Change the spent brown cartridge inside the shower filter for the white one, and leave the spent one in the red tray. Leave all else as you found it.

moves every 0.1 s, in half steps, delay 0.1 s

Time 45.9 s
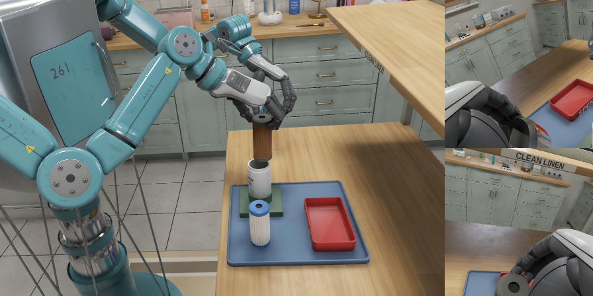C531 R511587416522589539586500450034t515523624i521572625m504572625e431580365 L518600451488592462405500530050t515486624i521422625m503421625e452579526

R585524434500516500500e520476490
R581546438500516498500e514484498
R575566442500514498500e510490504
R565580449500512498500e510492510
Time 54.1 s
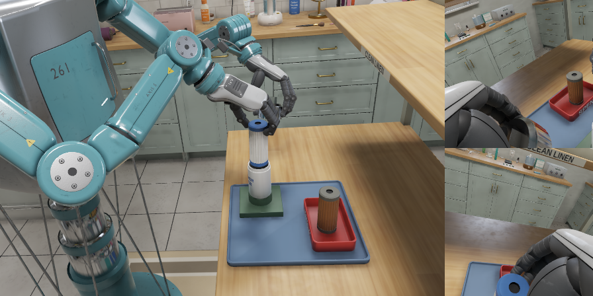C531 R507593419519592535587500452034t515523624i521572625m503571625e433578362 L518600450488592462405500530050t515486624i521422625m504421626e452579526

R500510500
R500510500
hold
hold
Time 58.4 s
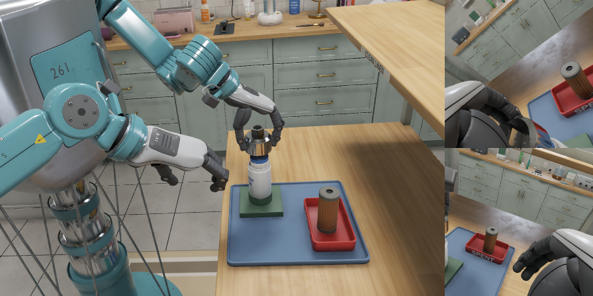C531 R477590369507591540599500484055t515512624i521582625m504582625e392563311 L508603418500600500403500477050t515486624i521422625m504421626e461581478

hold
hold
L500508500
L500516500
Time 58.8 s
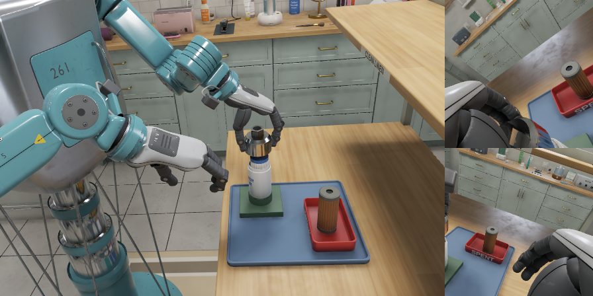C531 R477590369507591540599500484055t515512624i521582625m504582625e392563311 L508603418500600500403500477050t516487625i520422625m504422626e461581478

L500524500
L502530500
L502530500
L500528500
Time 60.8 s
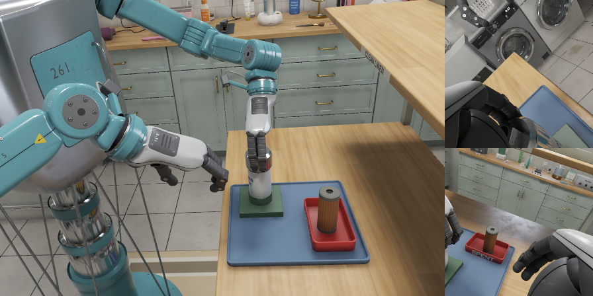C531 R477590369507591540599500484055t515512624i521582625m504582625e392564311 L507613418500600501518499598051t516487625i521421625m504421625e475566501

L498500500500606500500t500494500i500503500m500502500
L498500500500598500500t500501500i500499500m500499500
L498498500500564500500i500498500m500498500
L498500500500518500500t500501500i500498500m500498500
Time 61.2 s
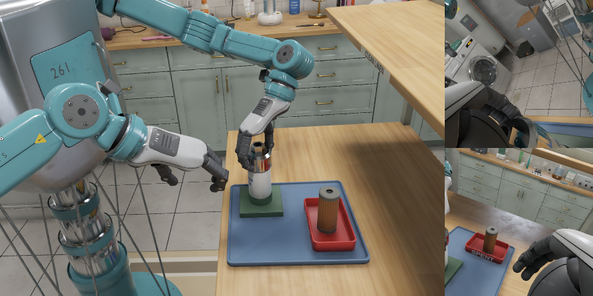C531 R477590369507591540599500484055t515512624i521582625m504582625e392564312 L507613419500600499583501556054t516489625i521421626m504420626e480556477

L500502500502458500500t499501500i500497500m500497500
L500502500502412500500t499505500i500494500m500494500
L502500500500388500500t499506500i500493500m500494500
L500500500500384500500
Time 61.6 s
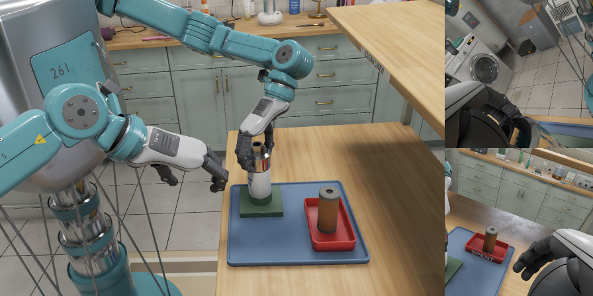C531 R477590369507591540599500484055t515512624i521582625m504582625e392564311 L507613419500600501566500575059t515491625i521417626m503417626e479560486

R500500500 L500500498498386500500t500502500
L500500498498390500500m501499500e461542559
L500498498498390500500
L502498498498388500500t500499500
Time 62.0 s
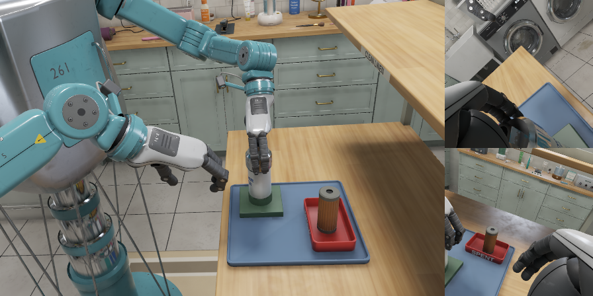C531 R477590369507591540599500484055t515512624i521582625m504582625e392564312 L507613418500600501481499598068t515495625i521412626m504413626e470572506

L502498498500388500500e458550477
L502500498500386500500
L504500498500382500500
L504502500502382500500e476528413
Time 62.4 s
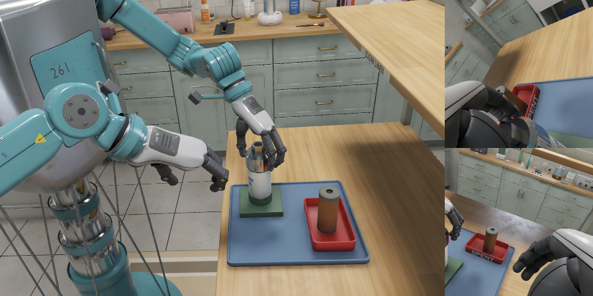C531 R477590369507591540599500484055t515512624i521582625m504582625e392564312 L507613418499600500422500562067t515494625i521412626m504412626e464579501

L502502500502384500500
L502500500502386500500i500501500m500502500e484502394
L500500500502400500500t500494500i500506500m500507500
L500500500504420500500t500490500i500511500m500511500e498484424
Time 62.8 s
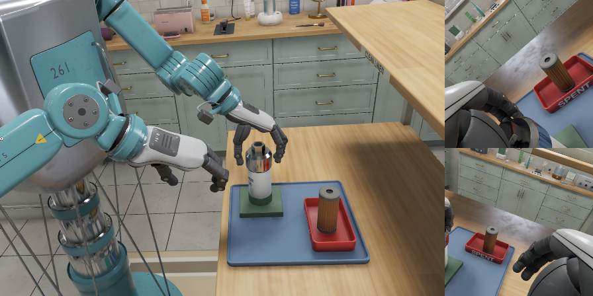C531 R477590369507591540599500484055t515512624i521582625m504582625e392564312 L507613418499600498401499484067t515494625i521412626m504412626e459583482

L498502502504434500500t500490500m500505500
L502500500502444500500t500497500i500505500m500505500e471494429
L500500500500466500500t501496499m500503499
L496502500502498500500t502485498i499509498m500506498
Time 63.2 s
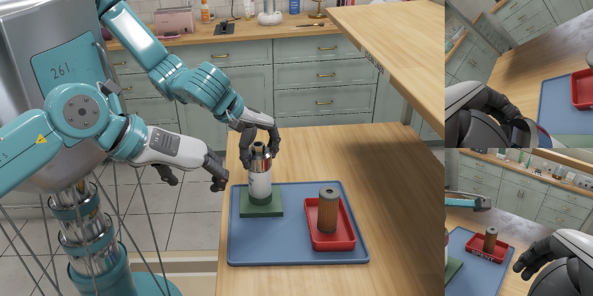C531 R477590369507591540599500484055t515512624i521582625m504582625e392564312 L508613418500600499424500435053t514489625i521421626m504420626e455581464

L500500500500548500500t503473495i499516497m500509497e523506558
L500500500500592500500t502473495i499518497m500510498e538506605
L498500502500612500500t501473495m500511498
L496500500500618500500t501475495
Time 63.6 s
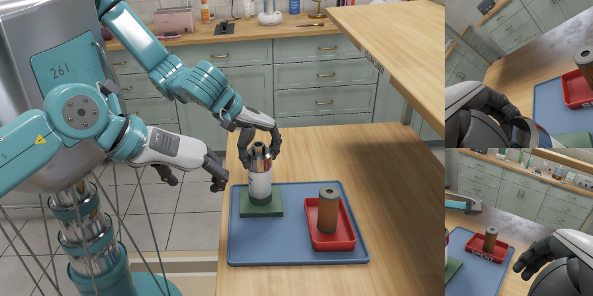C531 R477590369507591540599500484055t515512624i521582625m504582625e392563312 L508613418500600500404500471050t516487624i521422625m504421625e460583481

L496500500500618500500t500478496i500515497m500509498
L496500500500618500500t500480497i500513498m500508499
L496500500500618500500t499482498i500512499
L496500502500618500500t499484498i499511499m501507499
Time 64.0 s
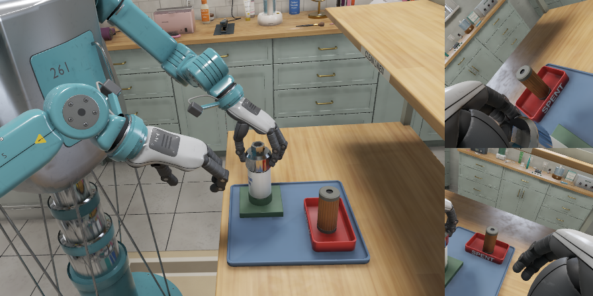C531 R477590369507591540599500484055t515512624i521582625m504582625e392563312 L507613418500600500409500542050t516487624i521422625m504421625e463580497

L496500502500614502500t499485498i499510498
L498502502498612502500t500487499i500509499m501507499
L500502504498612502500m500506499
L500500504498612500500
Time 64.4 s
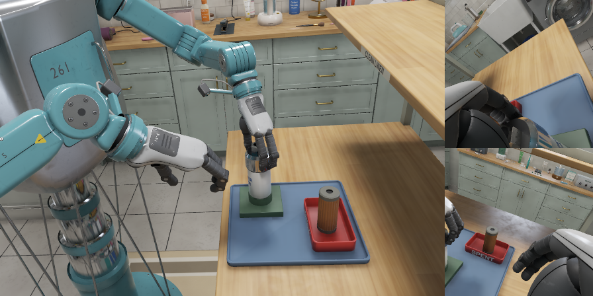C531 R477590369507591540599500484055t515512624i521582625m504582625e392563312 L507613418500600501468499595051t515487624i521422625m504421626e471570506

L500500502500612500500
L500500502500614500500t500489499i499507499m500505499
L500502502500616500500t500496500i500503500m500502500
L500500502500612500500t500501500i500499500m500499500
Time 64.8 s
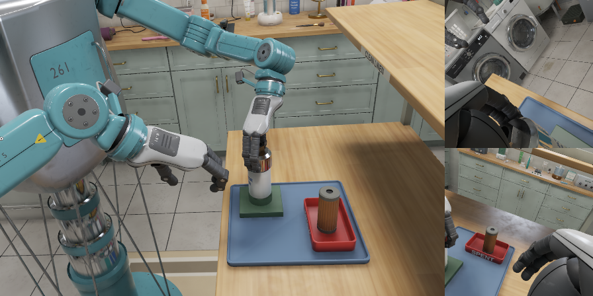C531 R477590369507591540599500484055t515512624i521582625m504582625e392564312 L507613419500600500547500588051t515488625i521422626m504421626e478563494

L500500500500574500500t500501500i500498500
L500500500500530500500t500501500i500498500m500498500
Lt499501500i500497500m500497500
Lt499504500i500494500m500494500
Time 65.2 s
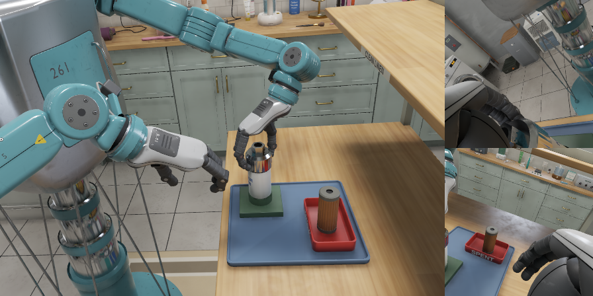C531 R477590369507591540599500484055t515512624i521582625m504582625e392564312 L507613419499600499586501552055t516490625i521420626m504420626e480555476

Lt499507500i500493500m500493500
Lt500505500
L500500500500496500500t500501500
L502500500500458500500
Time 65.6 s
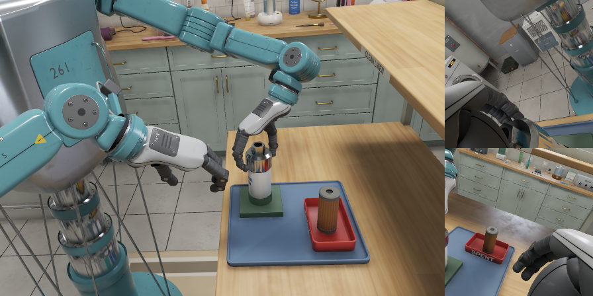C531 R477590369507591540599500484055t515512624i521582625m504582625e392563312 L507613419500600500585500552068t515496625i521413626m504413626e480555476

L502502500502414500500
L500502502500390500500
L498500500498386500500
L498498498498388500500
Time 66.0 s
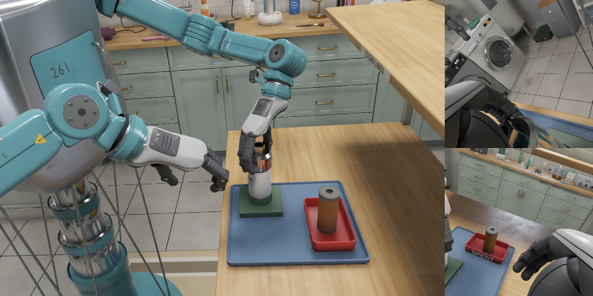C531 R477590369507591540599500484055t515512624i521582625m504582625e392563312 L507614419500600501551499586067t515495625i521413626m504412626e478563492

L498498496498392500500
L500500498498392500500e467536537
L500500498498390502500
L502500498498388502500
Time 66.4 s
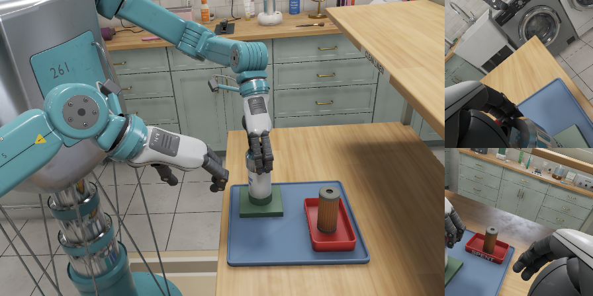C531 R477590369507591540599500484055t515512624i521582625m504582625e392564312 L507614419500600501474499597067t515495625i521413626m504412626e471570506

L504498498500386500500
L504500498500384500500
L504500498500382500500
L502500500502382500500
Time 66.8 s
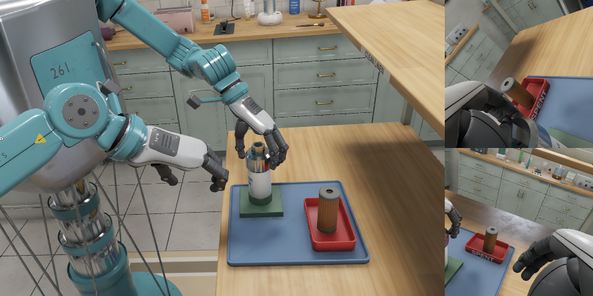C531 R477590369507591540599500484055t515512624i521582625m504582625e392564312 L507613418499600499412500548067t515495625i521413626m504412626e464579499

L502500502504384500500t500501500i500499500m500501500
L500502502504396500500t500495500i500505500m500506500
L498502500502416500500t500489500i500510500m500511500e490488416
L498502500502430500500i500510500m500505500
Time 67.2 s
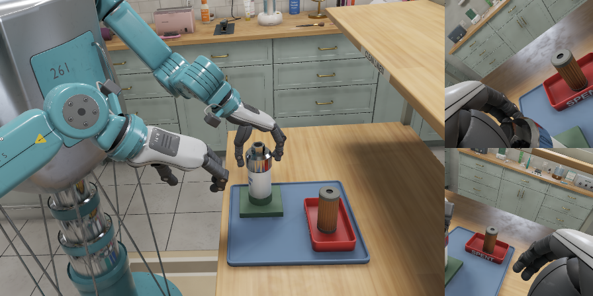C531 R477590369507591540599500484055t515512624i521582625m504582625e392564312 L508613418500600499407500463063t515493625i521414626m504415626e458582474

L502500500502440500500t500497500i500504500m500506500e477490430
L500500500502462502500t501497499i500503499m500503499e473498445
L498502500502494502500t502485498i499510498m501507498
L500500500500544500500t503473495i499517497m501510497e523504554
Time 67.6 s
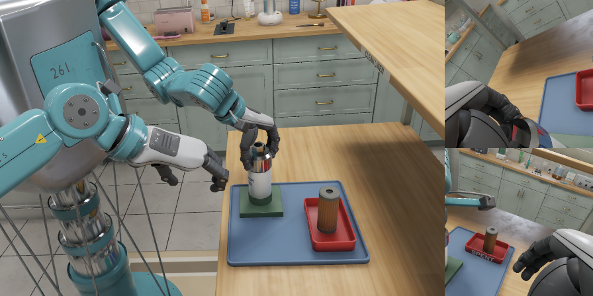C531 R477590369507591540599500484055t515512624i521582625m504582625e392564312 L508613418500600499425500434054t514489625i521420626m504420626e455581464

L500500500500588498500t502470494i499518497e542504607
L498500502500612500500i500519497m500511498
L496500500500618502500t501474495i500517497
L496500500500618500500t501477496i499516498m500510498
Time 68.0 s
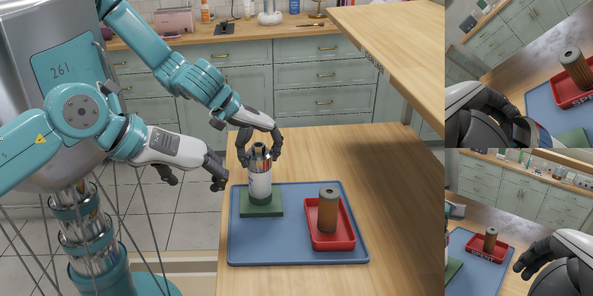C531 R477590369507591540599500484055t515512624i521582625m504582625e392563312 L508613418500600500402500479051t516487624i521421625m504422625e460582481

L496500500500618500500t500479497i499514498m501508498
L496500500500618500500t500482498i499512499m501507499
L496500500498616500500t500484498i500511499
L496500502498614502500t500485498i500510499
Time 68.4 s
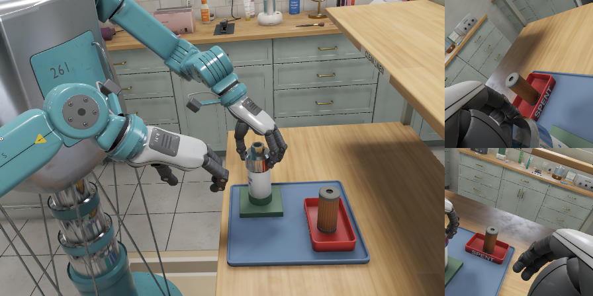C531 R477590369507591540599500484055t515512624i521582625m504582625e392564312 L507614418500600501425500566051t516487624i521421625m504422625e467576504

L498502502498612502500m500506499
L500502502498610502500t500486499i500510499
L500500504500608500500
L500500502500610500500
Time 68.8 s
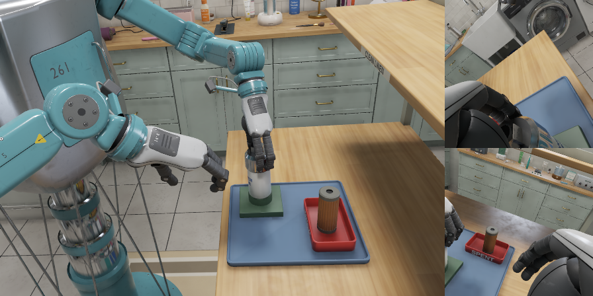C531 R477590369507591540599500484055t515512624i521582625m504582625e392564312 L507614418500600500485500599051t516487624i521421626m504421626e473568506

L500500502500612500500i500509499
L500502502498614500500t500494500i500504500m500503500
L500502502500612500500t500501500i500499500m500499500
L500500502500584500500
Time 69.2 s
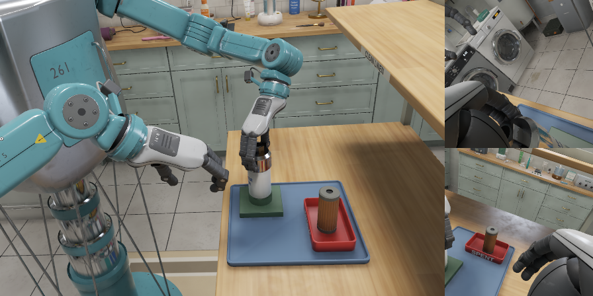C531 R477590369507591540599500484055t515512624i521582625m504582625e392564312 L507614419500600500561500580052t515488625i522421626m504421626e479561489

L500500500500540500500t500501500i500498500m500498500
L500502502500482500500t500501500i500497500m500497500
L500502500502430498500t500503500i500496500m500496500
L500502500502398500500t500506500i500493500m500492500
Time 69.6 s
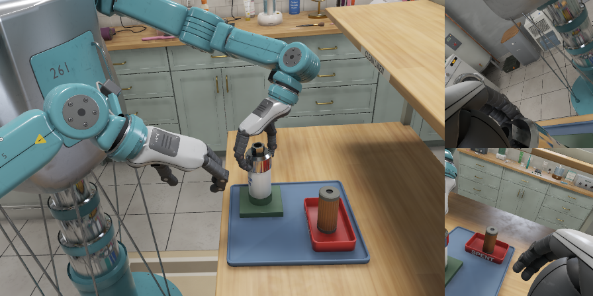C531 R477590369507591540599500484055t515512624i521582625m504582625e392564312 L507614419499600499582501557056t516490625i522419626m503419626e480556478

L500498500500388500500t500505500
L500498498498388500500t500502500m501496500
L500498498498390500500
L500500498498392500500
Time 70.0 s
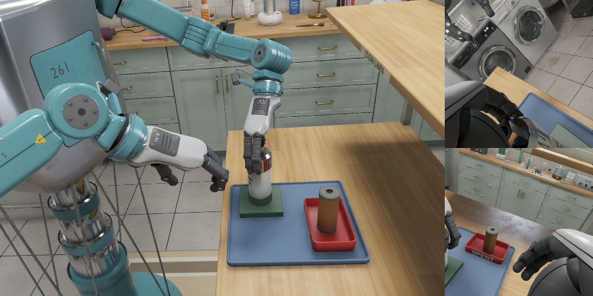C531 R477590369507591540599500484055t515512624i521582625m504582625e392563312 L507614419500600501511499599068t515495625i522412626m504412626e474567504

L500500498498394500500
L500500496498394500500e464546495
L502500498500390500500
L504500498500386500500
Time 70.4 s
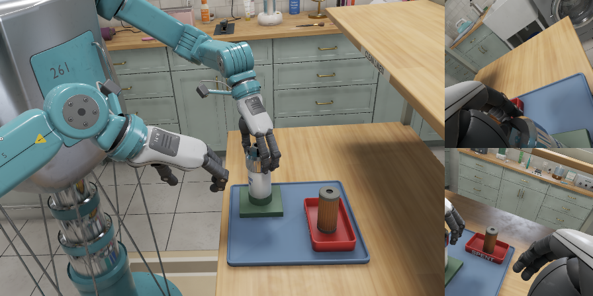C531 R477590369507591540599500484055t515512624i521582625m504582625e392564312 L507614418500600500447500585068t515495625i522412626m504412626e469573506

L504500498500384500500
L504500500500382500500
L502500500502382500500
L502500500502388500500t500498500i500502500m500503500e480504392
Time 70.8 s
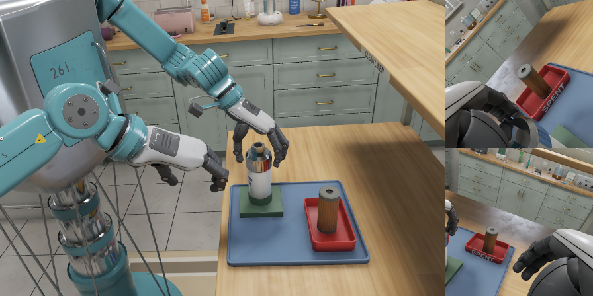C531 R477590369507591540599500484055t515512624i521582625m504582625e392564312 L507613418500600499400500508068t515495625i522412626m504412626e460583486

L500502500502408500500t500492500i500508500m500509500
L500502502504426500500t500489500i500511500m500511500e495486428
L500500502502436500500m500505500
L500500500502450500500t500502500e471496433
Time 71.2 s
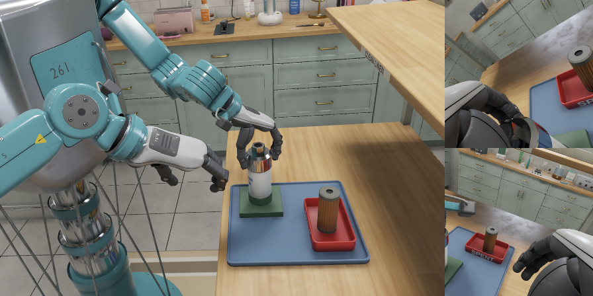C531 R477590369507591540599500484055t515512624i521582625m504582625e392564312 L508614418500600499412500452055t516489625i522419626m504419626e458582473

L500500500502472502500t500492499i499505499m500504499
L498500500502512500500t502480497i499512498m500508498e498504508
L500500500500564498500t503469493i499518496m500511497e532504579
L498500500500602500500t502472494
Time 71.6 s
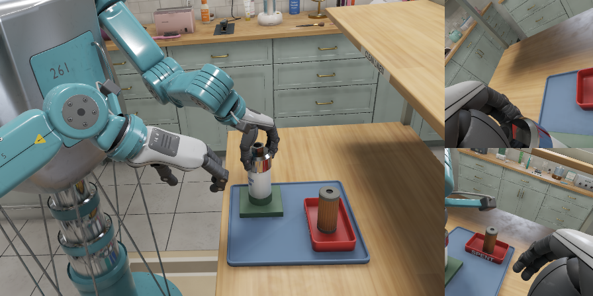C531 R477590369507591540599500484055t515512624i521582625m504582625e392564312 L508614418500600500423500437052t515487625i521421625m504421626e455581466

L496500502500614502500t501474495i499518497m500512498e534500621
L496500500500616502500t501477496i499516497m501510498
L498500500500618500500t500480497i499514498m501509498e520488604
L498500500500618500500t500483498i499512499m501508499
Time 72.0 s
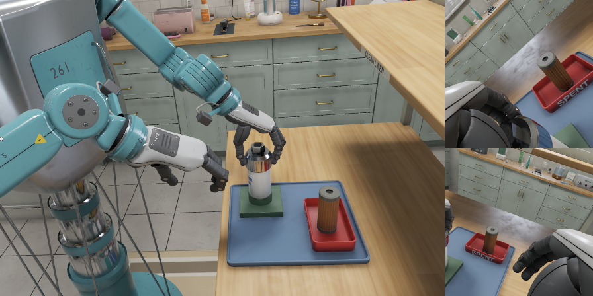C531 R477590369507591540599500484055t515512624i521582625m504582625e392564312 L507614418500600500402500518050t516487624i521421625m504421626e463581494

L496500500498618500500t499486498i499510499m501507499
L496500502498616502500t499487499i499509499
L496500502498614502500t499488499m500507499
L498500502498612500500i500509499
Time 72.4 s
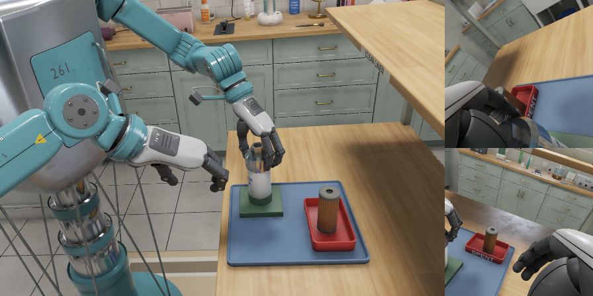C531 R477590369507591540599500484055t515512624i521582625m504582625e392564312 L507614418500600501447499585051t516487625i521421626m504421626e470572506

L500500504498608500500t500486499
L500500504500608500500t500485498i500509499
L500500502500610500500t500486498m501507498
L500502502500614502500t500490499i500506499m501505499
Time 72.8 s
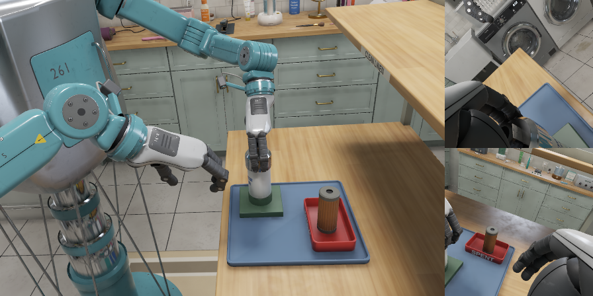C531 R477590369507591540599500484055t515512624i521582625m504582625e392564312 L507614419501600500512500599051t515487625i521421626m503421626e475566503

L502500502500614500500t500497500i500502500m500501500
L502500500500604500500t500501500i500499500m500499500
L500500500500566500500t500501500i500498500m500498500
L500500502500526500500t500502500i500498500m500498500
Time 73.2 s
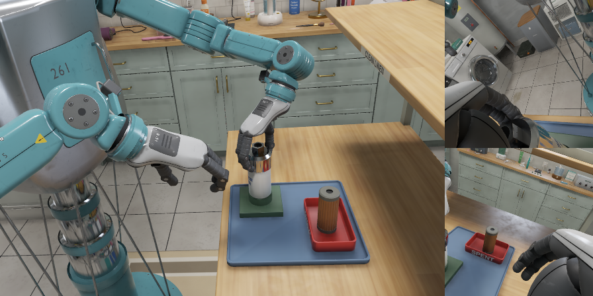C531 R477590369507591540599500484055t515512624i521582625m504582625e392564312 L507614419500600500579501561053t515489625i522421626m503421626e480557480

Lt499502500i500497500m500497500
Lt499506500i500494500m500493500
Li500493500m500493500
Lt500503500
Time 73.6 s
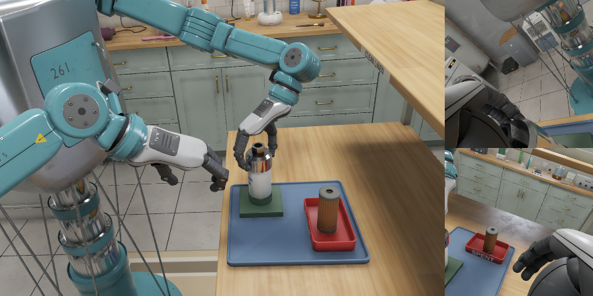C531 R477590369507591540599500484055t515512624i521582625m504582625e392564312 L507614419499600499586501552062t515493625i522416626m503415626e480555476

L500500500
L500500500500472500500
L500502498502430500500
L500502500500400500500
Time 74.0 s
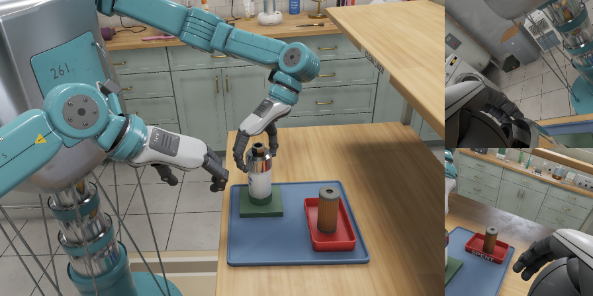C531 R477590369507591540599500484055t515512624i521582625m504582625e392564311 L507614419500600500582500557068t515495625i522412626m503412626e480556478

L498500500500388500500e478540618
L498498500498386500500
L498498498498390500500e466534573
L500500496498394500500
